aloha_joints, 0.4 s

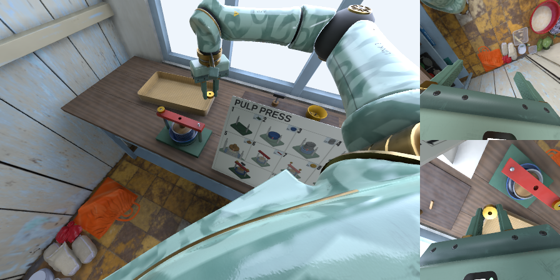R joints 102 45 -91 99 -124 110 -154, 516 -226 213, -1 -1 -100, 14 99 -1, 29. L joints 104 3 71 104 29 137 18, 327 554 330, 0 0 -100, 0 100 0, 110. Torso joints 278. Base. Head -28 58. Camera 153 -32 558, 47 -25 -85, -47 -88 0
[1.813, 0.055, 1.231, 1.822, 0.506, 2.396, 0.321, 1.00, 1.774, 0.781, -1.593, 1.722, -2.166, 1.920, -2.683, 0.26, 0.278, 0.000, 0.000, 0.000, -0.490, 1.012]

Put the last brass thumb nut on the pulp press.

[1.814, 0.054, 1.231, 1.823, 0.504, 2.396, 0.321, 1.00, 1.708, 0.659, -1.603, 1.839, -2.190, 1.847, -2.618, 0.00, 0.278, 0.000, 0.000, 0.000, -0.487, 1.012]
